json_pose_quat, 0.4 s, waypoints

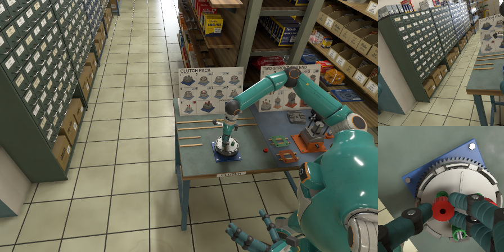R 529 -165 106, 2 -1 -100, 7 -100 1, 15, tips 0 -17 145, 12 16 146, -12 15 146. L 361 335 337, 81 -58 -7, -56 -75 -36, 126, tips 0 75 145, 12 -74 147, -12 -74 147. Base. Camera 445 679 1011, 23 -68 -70, -93 -36 4
{"right": {"position": [0.529, -0.165, 0.106], "rotation": [0.006, 0.999, 0.036, 0.007], "gripper": 0.015, "thumb": [0.000, -0.017, 0.145], "index": [0.012, 0.016, 0.146], "middle": [-0.012, 0.015, 0.146]}, "left": {"position": [0.361, 0.335, 0.337], "rotation": [0.086, 0.645, -0.345, 0.676], "gripper": 0.126, "thumb": [0.000, 0.075, 0.145], "index": [0.012, -0.074, 0.147], "middle": [-0.012, -0.074, 0.147]}, "base": [0.000, 0.000, 0.000]}

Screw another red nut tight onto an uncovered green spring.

{"right": {"position": [0.530, -0.167, 0.106], "rotation": [0.007, 0.982, -0.187, 0.008], "thumb": [0.000, -0.018, 0.145], "index": [0.012, 0.017, 0.146], "middle": [-0.012, 0.016, 0.145]}, "left": {"position": [0.360, 0.335, 0.337]}}
